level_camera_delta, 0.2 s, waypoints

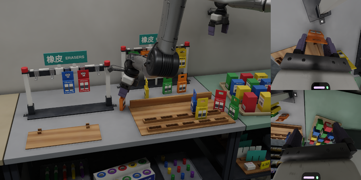R 474 428 1676, -1 100 0, 85 1 53, 94. L -54 635 1312, -33 94 8, 24 0 97, 52. Base. Camera 1583, 0 43 90, 100 0 0

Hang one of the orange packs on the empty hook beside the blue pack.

R500500500500500500500 L498480498500501501495 B500500500
